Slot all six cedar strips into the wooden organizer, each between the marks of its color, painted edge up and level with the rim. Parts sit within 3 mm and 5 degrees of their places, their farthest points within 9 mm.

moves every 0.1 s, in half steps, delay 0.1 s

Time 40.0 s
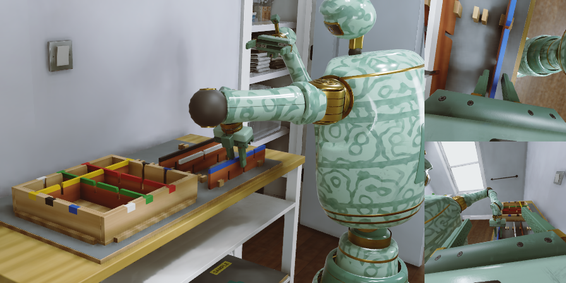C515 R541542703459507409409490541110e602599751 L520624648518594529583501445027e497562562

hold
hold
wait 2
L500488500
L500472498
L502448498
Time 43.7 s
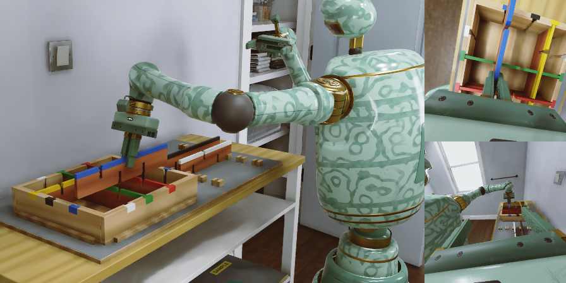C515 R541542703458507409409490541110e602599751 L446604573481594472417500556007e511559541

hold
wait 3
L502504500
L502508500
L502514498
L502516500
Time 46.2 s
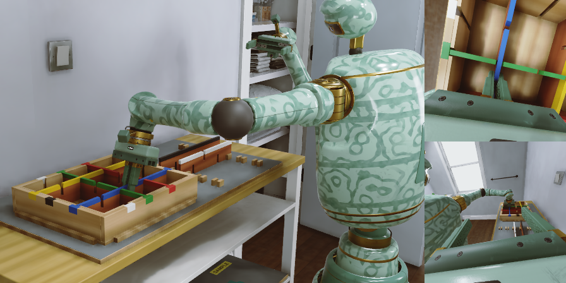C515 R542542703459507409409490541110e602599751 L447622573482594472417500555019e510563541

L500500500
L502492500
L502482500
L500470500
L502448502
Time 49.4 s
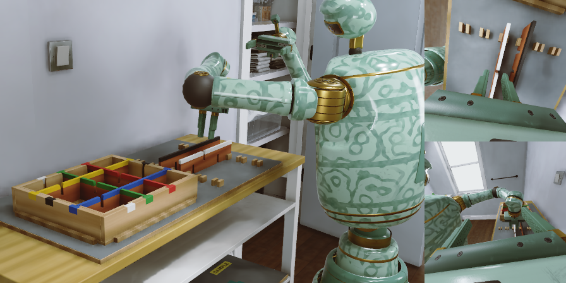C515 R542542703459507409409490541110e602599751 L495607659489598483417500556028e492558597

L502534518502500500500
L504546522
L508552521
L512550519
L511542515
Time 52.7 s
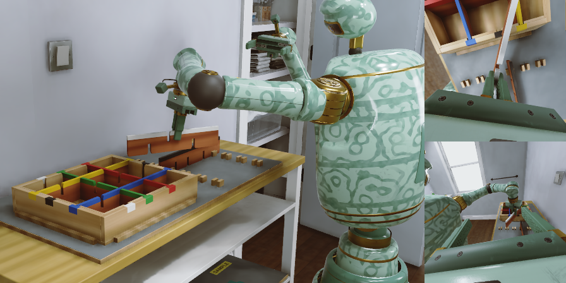C515 R541542704459507409409490541110e602599751 L470601628483598492460500591007e499553560

L434498409498540500500
L436498409498540500500
L434498409500540502500
L434498409500540502500
L434498409500540502500
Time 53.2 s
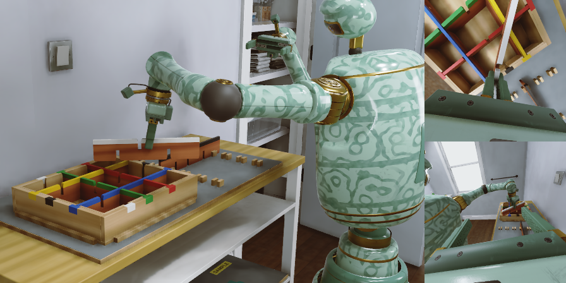C515 R541542703458507409409490541110e602599751 L452601604481598499495500600007e507555546

L434498409500540500500
L434498409500540500500
L434498409500540502500
L434500409500540502500
L434502413498540502500
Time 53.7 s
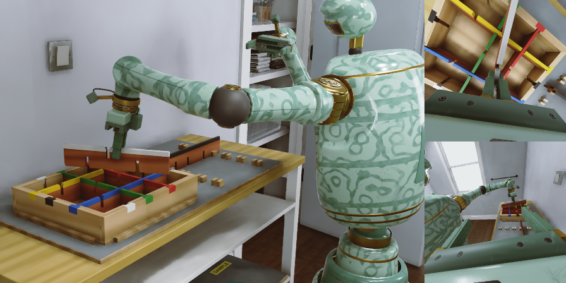C515 R541542703458507409409490541110e602599751 L435601579482598506530500595007e509556543

L441506423498536502500
L450510436500530502500
L466510455500520502500
L480508474498512502500
L491502489498506502500
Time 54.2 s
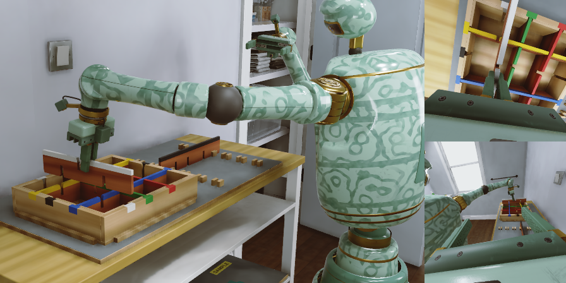C515 R541542703458507409409490541110e602599751 L423604562484598510554500584007e504556550

hold
hold
hold
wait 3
L500504500
L500510500
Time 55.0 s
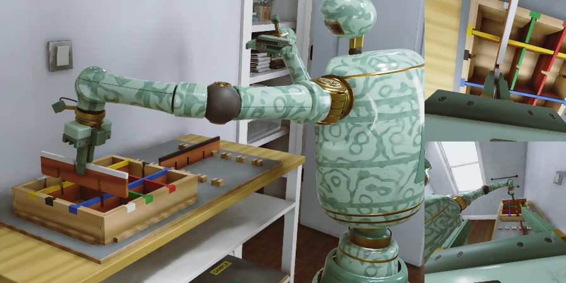C515 R541542703459507409409490541110e602599751 L422604561483598510555501583007e504556550

L500514498500500498500
L502516498
L502518500
L502520500
L500526500
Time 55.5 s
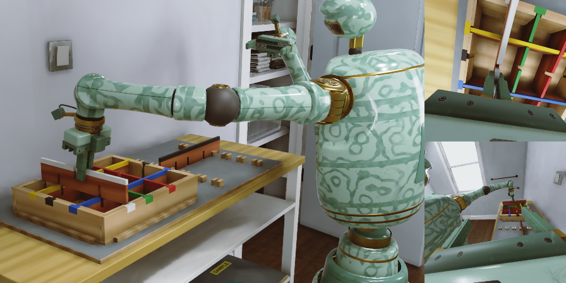C515 R541542703459507409409490541110e602599751 L423609561484598510555501583007e504558550

L500532500
L502542500
L502546500
L500544500
L500538500
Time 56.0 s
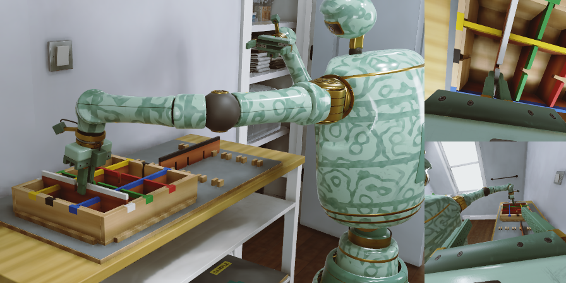C515 R542542703459507409409490541110e602599751 L422619561484598510555501583007e504562550

L500528500
L502518500
hold
hold
hold
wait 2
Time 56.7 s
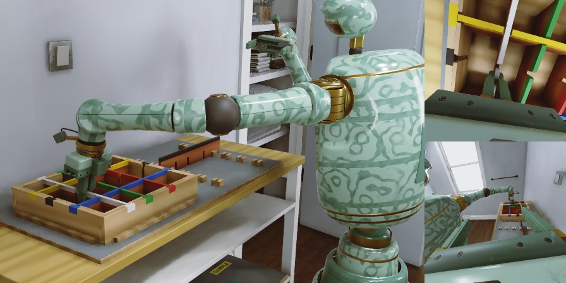C515 R542542703459507409409490541110e602599751 L423622561483598509555501583007e504563550

L500506500502500500521
L500504500
L500502500500500500500
L502492500
L502482500
L502470498
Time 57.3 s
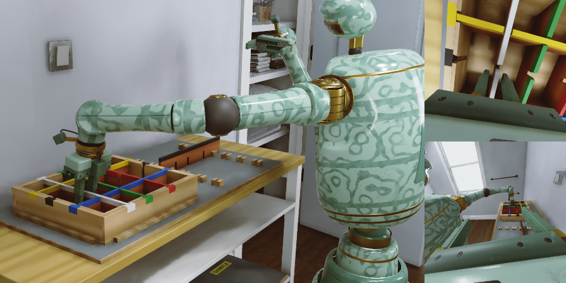C515 R542542703459507409409490541110e602599751 L423622561484598510555501583028e504563550

L502448502
L507428507500496500500
L517424529500486500500
L530436550500474502500e516476475
L543458575502462502500
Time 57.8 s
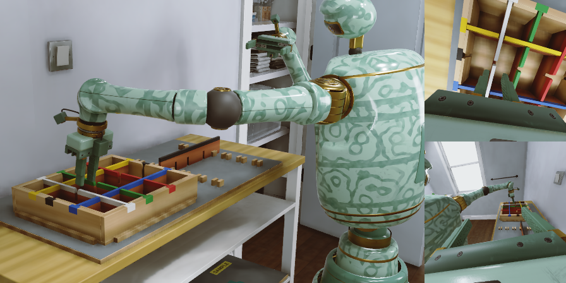C515 R541542703459507409409490541110e602599751 L425607565483598509550501587028e506557547

L554480592502454504500
L557494600500450504500
L559498601500450504500
L559500601502450504500
L559500601502450504500
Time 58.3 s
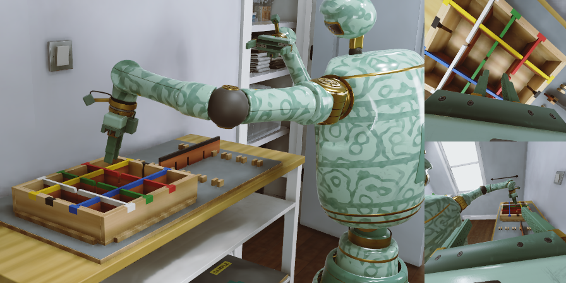C515 R541542703459507409409490541110e602599751 L438603589476597501510501599028e507557545

L557500602500448504500
L557500602500448502500e467486555
L559500601500448502500e465482565
L559498599498450504500
L559498599498450504500
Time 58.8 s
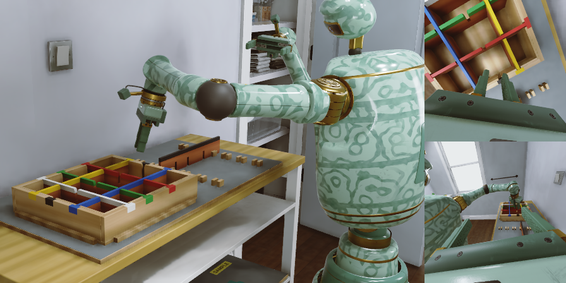C515 R541542703459507409409490541110e602599751 L452603616474596490465501594028e499554560

L559500599498450504500
L559502599498448504500
L557504598498450504500
L552510588498456502500
L544516572498464502500
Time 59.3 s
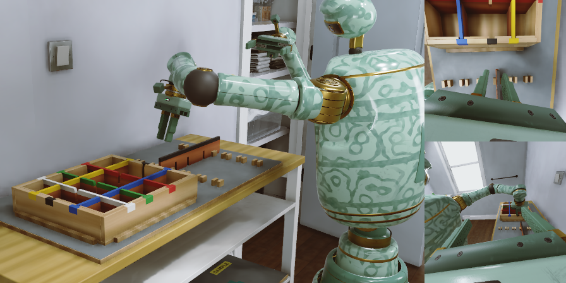C515 R541542703459507409409490541110e602599751 L467604642478595477428500569028e493552586

L532516549498474500500e499496562
L521510530500484500500e501492540
L509502515500492500500
hold
hold
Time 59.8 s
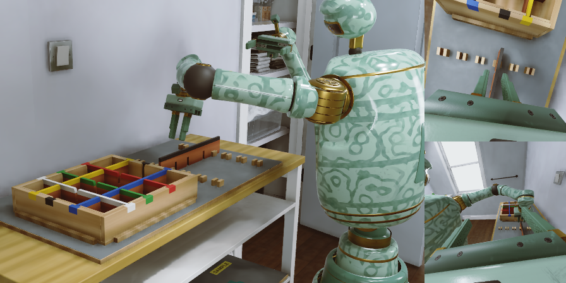C515 R542542703459507409409490541110e602599751 L473607653482594472417501555028e493552596

L500500498
hold
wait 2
L505508512
L510518527
L522534548
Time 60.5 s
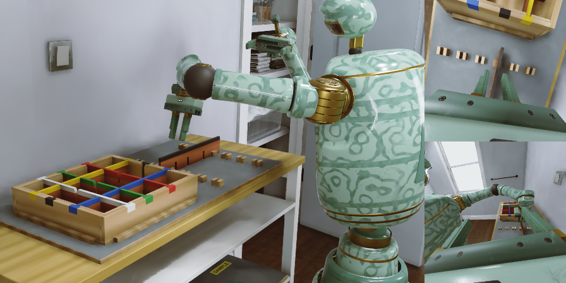C515 R541542703459507409409490541110e602599751 L473608654482594472417501555028e493553599

L532546564502502502500
L542552571
L544550567
L536542551500500500500
L523532534
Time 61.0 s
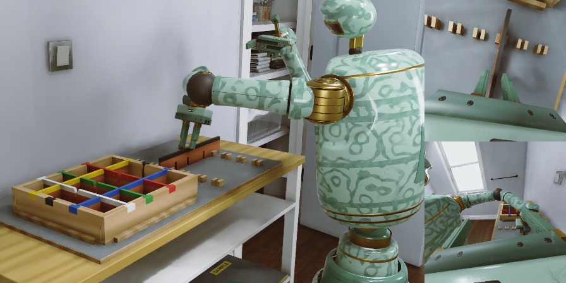C515 R541542703459507409409490541110e602599751 L482620670482594472417500556028e495561614

L511520515
L504514504
hold
hold
hold
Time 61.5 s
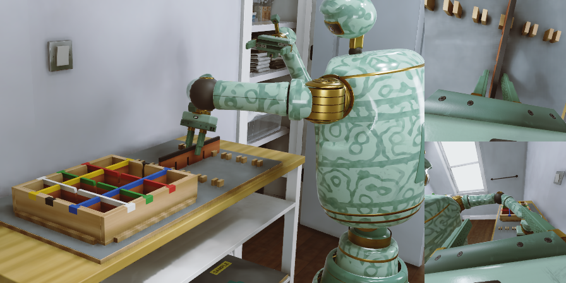C515 R541542703459507409409490541110e602599751 L484625673482594472417500556028e496564617

L502498500500500500472
hold
hold
hold
hold
hold
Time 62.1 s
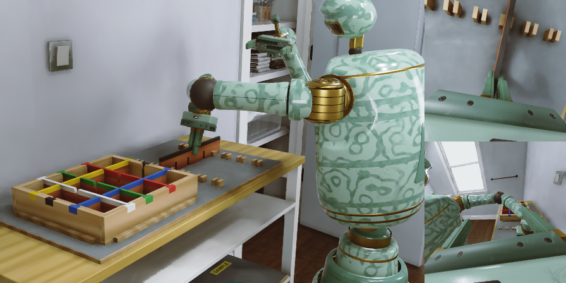C515 R541542703459507409409490541110e602599751 L484625673482594472417500556007e496564617

L500488498
L500472498
L500446498
L502426498
L499416494
L493420485
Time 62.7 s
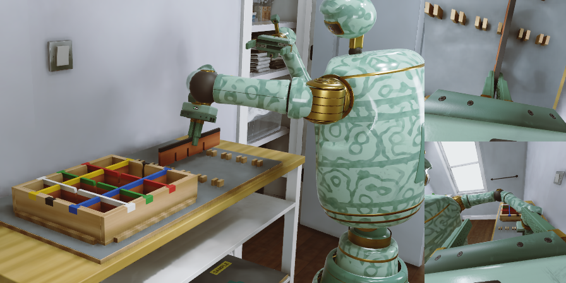C515 R541542703459507409409490541110e602599751 L484613673482594473417500556007e496554615

L479438462
L465460439
L451482420
L444494408
L441498403
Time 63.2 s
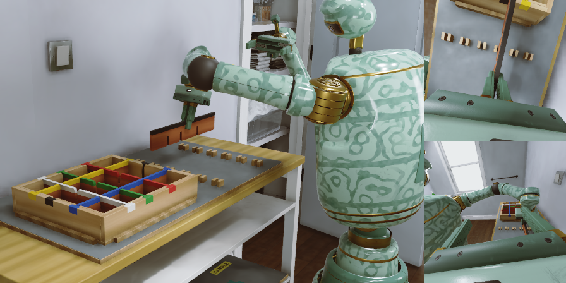C515 R541542703459507409409490541110e602599751 L476601659482595473417500556007e494548600

L441498403
L441500403
L442498405
L442498405
L442498405
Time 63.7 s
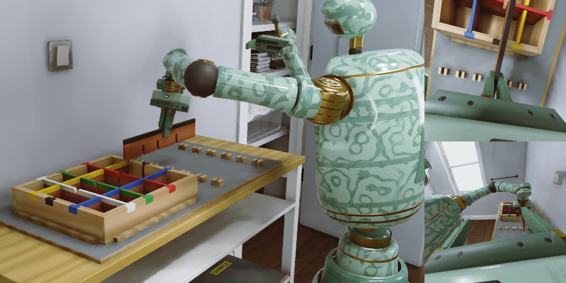C515 R541542703459507409409490541110e602599751 L460601634482594473417500556007e494548578

L441500403
L441498403
L442498405
L442498405
L442498405
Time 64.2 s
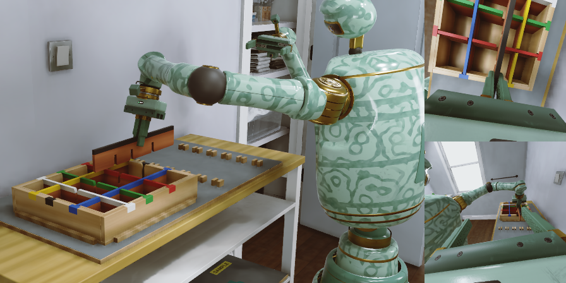C515 R541542703459507409409490541110e602599751 L445601608482594472417500556007e498550564

L442500407
L449506416
L456510430
L470510450
L481506471
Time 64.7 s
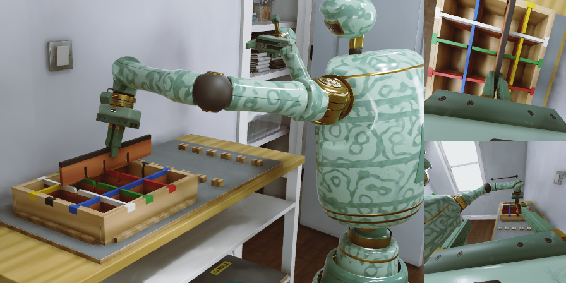C515 R541542703458507409409490541110e602599751 L432603586482594472417501556007e500552558

L493502489
hold
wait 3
L500498500
hold
hold
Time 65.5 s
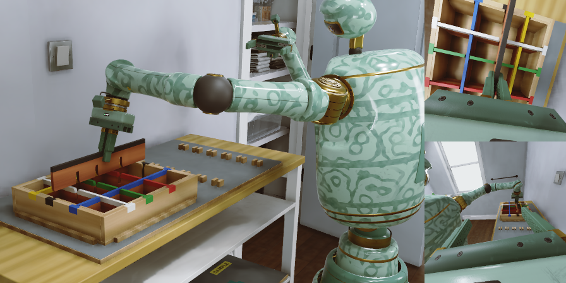C515 R541542703459507409409490541110e602599751 L430604584481594472417500556007e500553558

hold
L502504500
L502510502
L502516502
L502516500
L502518500
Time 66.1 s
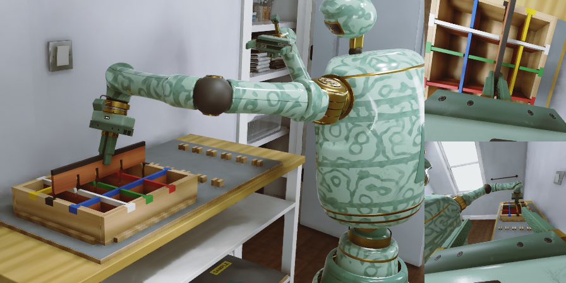C515 R541542703459507409409490541110e602599751 L430607584481594472417501556007e500554558

L502518500
L502526500
L502534500
L502542502
L502546500
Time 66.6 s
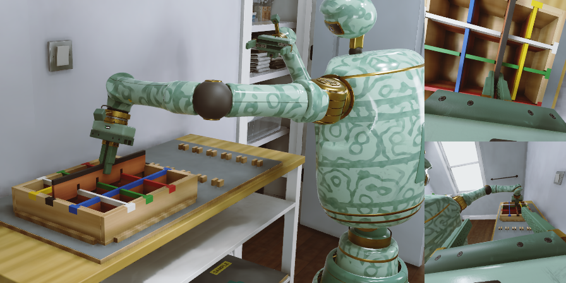C515 R542542703459507409409490541110e602599751 L430614584481594471417500556007e500557558

L502546500
L502540500
L502528502
L502518502
L502508502
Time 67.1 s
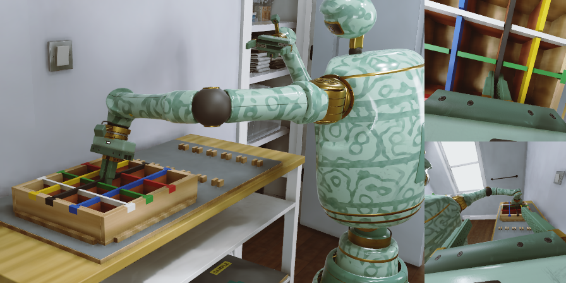C515 R542542703459507409409490541110e602599751 L430622584481594472417500556007e499560558

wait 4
L500500500500500500500
hold
hold
hold
L500498500
hold
hold
hold
L500500500500500500521
hold
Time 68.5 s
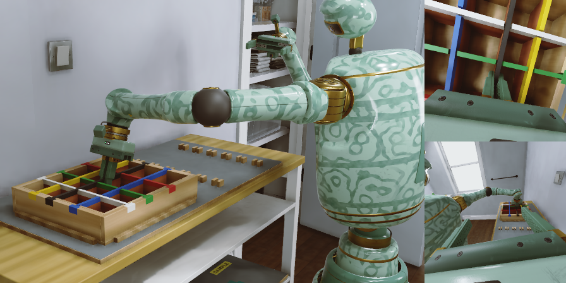C515 R542542703459507409409490541110e602599751 L430622584481594472417500556007e499560558

hold
L502498500
L502496500
L502490500
L504476500
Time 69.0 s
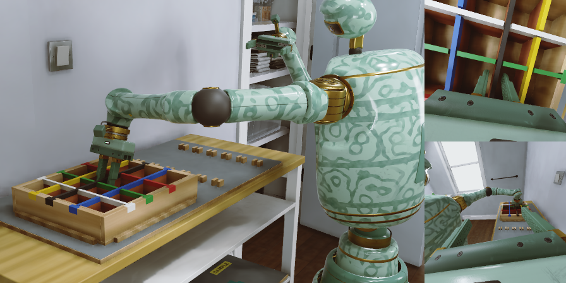C515 R541542703459507409409490541110e602599751 L430622584481594472417500556028e499560558

L504450500
L508426499
L522410500
L538406501
L550410500
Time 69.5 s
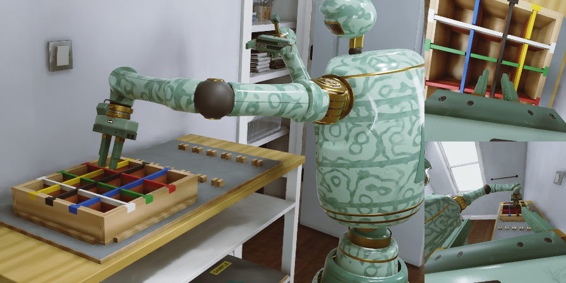C515 R541542703459507409409490541110e602599751 L434603584481594472417500556028e502553554

L552422500
L540446499
L524468500
L512488499
hold
